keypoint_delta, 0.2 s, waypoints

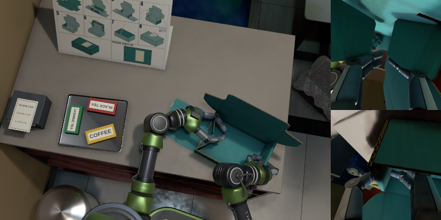R 347 1324 215, 39 82 41, -89 23 40, 17, tips 0 -13 142, 12 24 146, -12 16 144. L 202 1290 315, 90 23 -37, 35 12 93, 12, tips 0 14 144, 12 -14 146, -12 -16 146. Base. Camera 1365, 0 96 29, 100 0 0

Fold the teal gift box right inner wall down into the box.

R505503499491503501521497488t500510495i500479493m500488496 L500512501503498502498493490t500503501i500497501m500498501 B500500500
